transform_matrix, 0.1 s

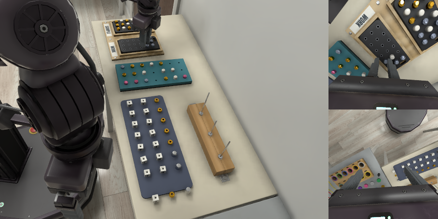R 405 -324 258, 0 0 -100, 0 100 0, 110. L 437 281 50, 0 -1 -100, 40 91 -1, 21. Base. Camera 496 -490 693, 4 60 -80, 99 8 12
right matrix: -1.000 0.000 -0.001 0.405 0.000 1.000 0.000 -0.324 0.001 0.000 -1.000 0.258; gripper: 0.110
left matrix: -0.915 0.404 -0.003 0.437 0.404 0.915 -0.006 0.281 0.000 -0.006 -1.000 0.050; gripper: 0.021
base: 0.000 0.000 0.000

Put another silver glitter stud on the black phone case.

right matrix: -1.000 0.000 -0.002 0.406 0.000 1.000 0.002 -0.325 0.002 0.002 -1.000 0.258
left matrix: -0.911 0.412 -0.003 0.445 0.412 0.911 -0.006 0.234 0.000 -0.007 -1.000 0.052
